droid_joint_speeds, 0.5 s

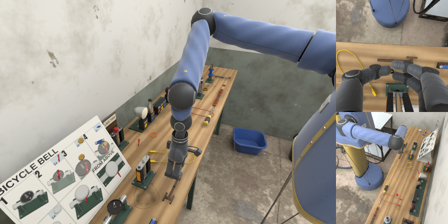R joints 99 9 -113 118 -67 -2 103, 551 94 81, 0 0 -100, -6 100 0, 0, tips 0 -13 159, 15 8 159, -15 12 161. Torso joints 779. Base. Camera 333 610 736, 39 -75 -54, -88 -47 2

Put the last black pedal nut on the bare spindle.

[0.19, 0.03, 0.03, -0.03, 0.04, 0.21, -1.05, 1.00, 0.000, 0.000, 0.000, 0.000, 0.000, 0.000, 0.000, 0.000, 0.000, 0.000, 0.000, 0.000, 0.000]
